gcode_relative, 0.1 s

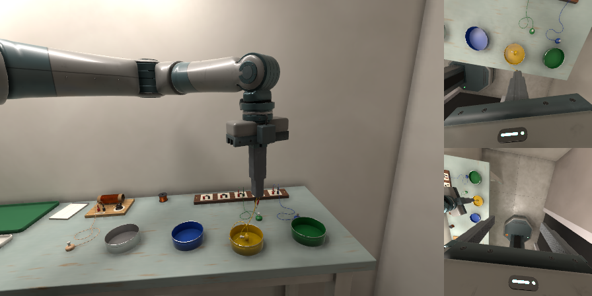R 597 89 504, 0 0 -100, 0 -100 0, 128. L 588 397 177, -1 0 -100, 95 32 -1, 0. Camera 500 -37 405, 2 96 -27, 100 -4 -6

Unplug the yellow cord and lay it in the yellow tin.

T2 G91 G1 X6.5 Y11.7 Z-3.9
